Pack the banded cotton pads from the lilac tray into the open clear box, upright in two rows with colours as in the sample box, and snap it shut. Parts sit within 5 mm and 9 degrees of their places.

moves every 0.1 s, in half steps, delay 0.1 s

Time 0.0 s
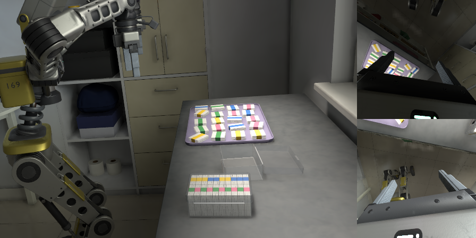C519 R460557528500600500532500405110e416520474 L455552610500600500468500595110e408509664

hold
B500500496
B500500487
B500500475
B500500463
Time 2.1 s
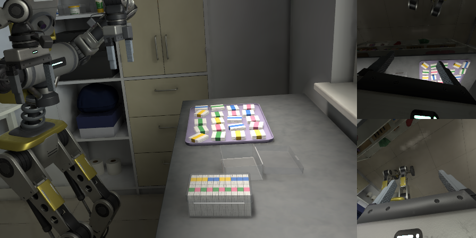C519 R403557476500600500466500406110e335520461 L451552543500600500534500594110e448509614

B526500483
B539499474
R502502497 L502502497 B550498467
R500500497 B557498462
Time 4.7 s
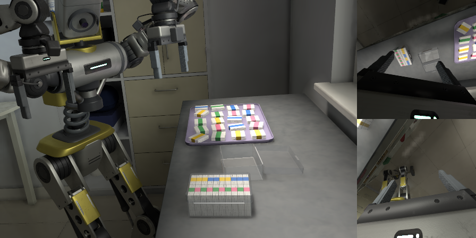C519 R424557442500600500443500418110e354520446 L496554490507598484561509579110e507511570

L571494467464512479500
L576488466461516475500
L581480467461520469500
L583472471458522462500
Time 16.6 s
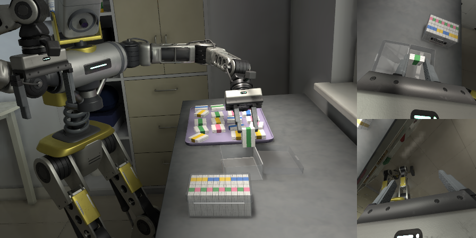C519 R424557443500600500443500418110e354520446 L545601494499571429400500502037e524558602

L500504490
L498508479
L496512465
L495518455
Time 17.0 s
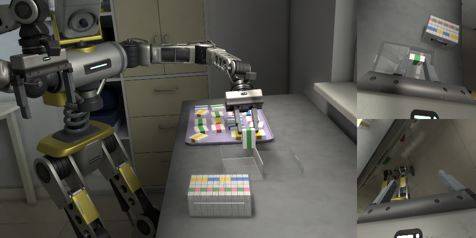C519 R424557442500600500443500418110e354520446 L545602491499571429400500502037e524558597

L497524453
L497528456499500502500
L498532464
L500538473
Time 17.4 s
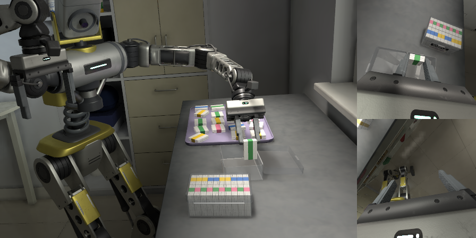C519 R424557442500600500443500418110e354520446 L544607481498571429400500502037e523562588

L500538480
L500536483
L501524488
L499512492
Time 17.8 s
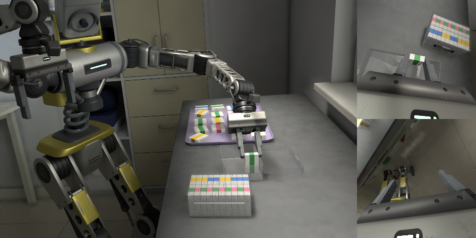C519 R424557442500600500443500418110e354520446 L544615477498570429400500502037e522566583

hold
hold
hold
L500500500500500500521
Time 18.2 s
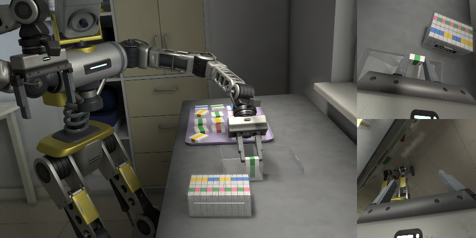C519 R424557442500600500443500418110e354520446 L544616476498570429400500502037e522566583

hold
hold
hold
L500494500
L500482500
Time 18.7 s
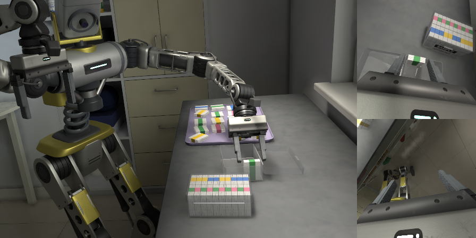C519 R424557442500600500443500418110e354520446 L544616476498570429400500502058e522566583

L501468506500496503500
L500460517502488511500
L503466527502482518500e508472530
L502482531501478523500
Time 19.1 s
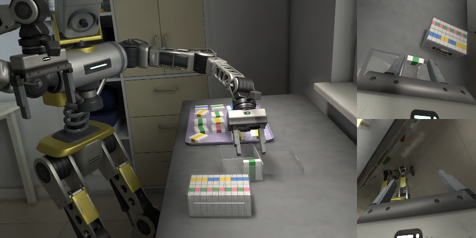C519 R424557442500600500443500418110e354520446 L544610478499571429400496498058e523563585

L501490533500474527500
L500494534502474528500
L502494536503474527500
L502494536501474526500
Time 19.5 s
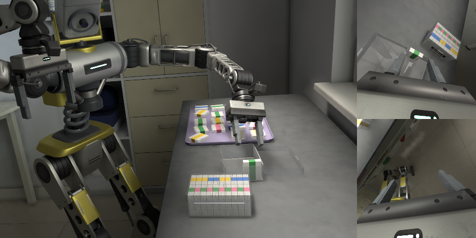C519 R424557442500600500443500418110e354520446 L544607486498571430406475477058e524559594

L503494534501474526500
L501494533503474527500
L500494534503474527500
L502496536501474526500
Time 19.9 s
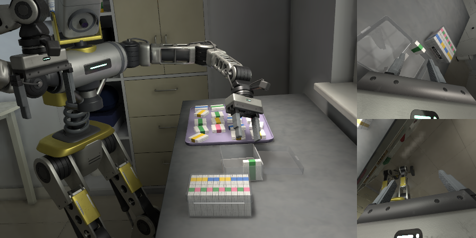C519 R424557442500600500443500418110e354520446 L544605493498572430420458458058e524557601

L502496536501474526500
L503496534501474526500
L501498533501474526500
L500498534500474527500
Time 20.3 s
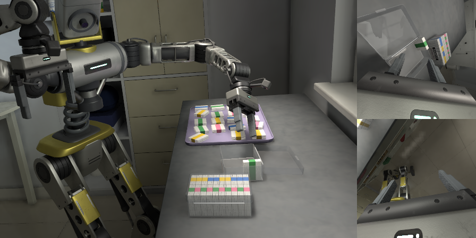C519 R424557442500600500443500418110e354520446 L545605501498572431439444443058e523556608

L502498536500474527500
L502498536503474527500
L503498534503476527500
L501498533501476526500
